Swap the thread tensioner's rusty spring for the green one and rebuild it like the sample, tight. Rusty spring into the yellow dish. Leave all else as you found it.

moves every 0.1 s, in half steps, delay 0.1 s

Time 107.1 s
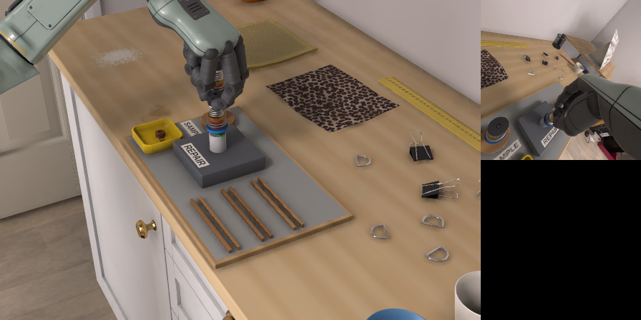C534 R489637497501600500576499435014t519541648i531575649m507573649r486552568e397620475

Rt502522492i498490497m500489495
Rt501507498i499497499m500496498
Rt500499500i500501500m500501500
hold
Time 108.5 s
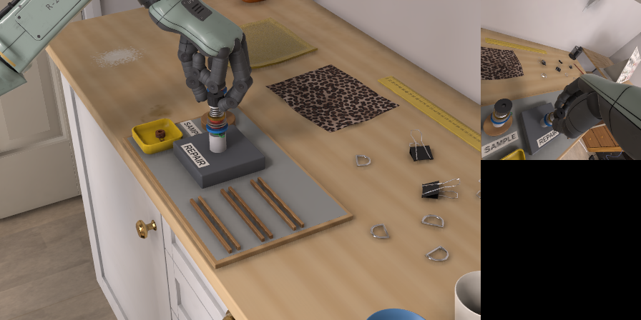C534 R489637497499600500594501466023t519535648i531577649m507577650r486551571e392622471

R500502500501428497500r500498505
R500500500500428500500r500498505
R499500498500430500500i500501501
R501500497502430499500
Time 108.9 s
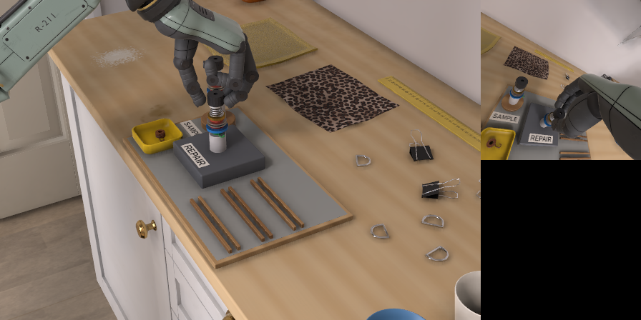C534 R489637497500600499598500520025t519534649i531577649m508578650r487549578e389622467

R501500497502436499500
R501500497502460499500
hold
R498500501
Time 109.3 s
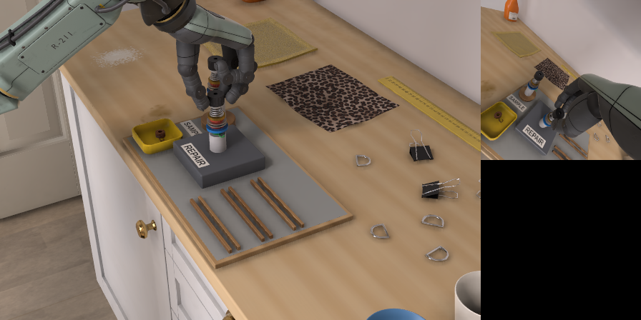C534 R489637496501600500580499560025t519534649i531579650m508578650r487548580e393622465

Rt500503500i500497500m500498500
Rt500506500i500494500m500495500
Ri500494500
Rt500506500i500493500m500495500
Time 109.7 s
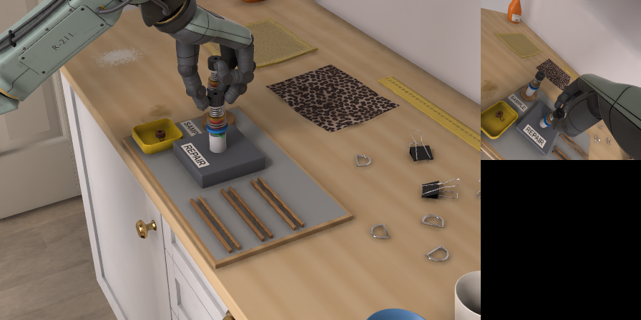C534 R489637496501600500579499561021t519537649i531576650m508576650r487548580e393622465

Rt500506498i499496499m500497499
Rt502518494i498491497m499492497r500500497
Rt503529488i497486494m499487493r500500496
Rt502525491i498488495m499489495
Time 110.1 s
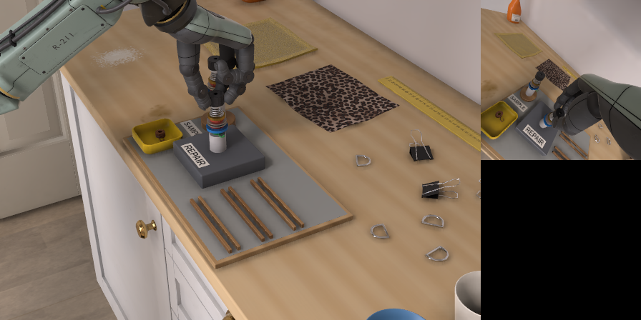C534 R489637496501600500580499561016t520538649i531573651m508574650r487548579e393622465

R500500500500504500500t502522493i499489496m500490496r500500497
R500500500498526501500r500500497
R500500500499552503500r500500497
R500500500500562500500t502523492m499489495r500501497
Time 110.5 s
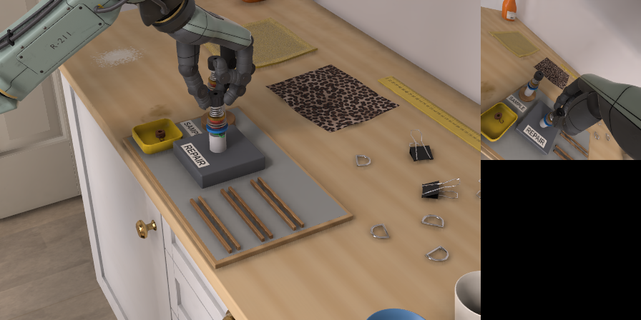C534 R489637496500600500585500553015t519540649i531572650m508574650r487549574e392622466

R501500502499562498500t504525490i497488495m499488494r500501497
R501500502500562500500t506528489i496487495m499486494r500501497
R502498499500564500500t508529488i496486495m499486493r500501497
R502498499500564500500m499485493
